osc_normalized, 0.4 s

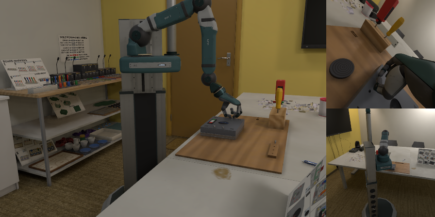R 210 453 53, 2 3 -100, 33 94 4, 0, tips 18 34 107, 19 53 108, 7 44 68. Base. Camera 1514 39 416, -97 5 -22, 5 100 -1

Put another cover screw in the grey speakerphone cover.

[0.000, 0.000, 0.000, 0.000, 0.000, 0.000, 0.81, 0.000, -0.067, 0.014, -0.009, 0.062, 0.007, 0.001, -0.002, 0.011, 0.000, 0.000, 0.000]
